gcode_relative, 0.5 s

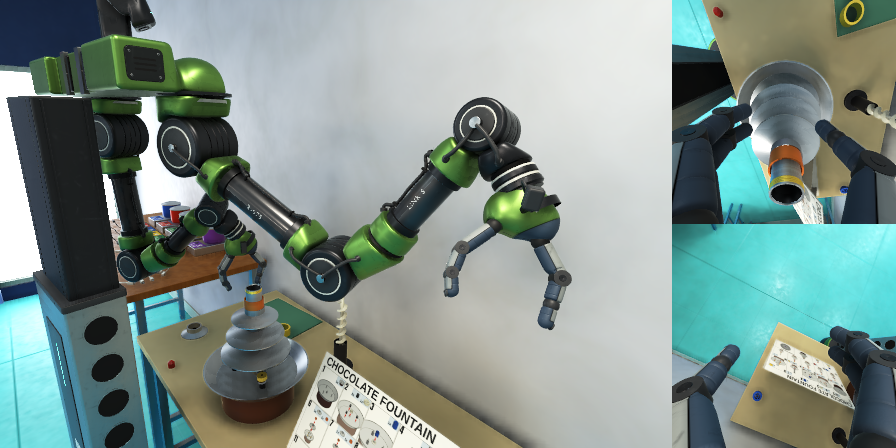R 138 -826 593, -52 -4 -85, -38 91 19, 97, tips 0 -58 146, 12 56 147, -12 56 147. L 255 -97 345, 1 1 -100, 92 -38 0, 68, tips 0 43 145, 12 -42 147, -12 -42 147. Base. Camera -315 -952 810, 72 63 -28, 66 -75 2

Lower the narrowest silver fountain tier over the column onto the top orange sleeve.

T1 G91 G1 X-0.2 Y0.2 Z0.1 A0.0 B0.0 C0.0 S96.9
T2 G91 G1 X13.2 Y113.2 Z-64.5 A3.3 B-0.5 C8.0 S68.4
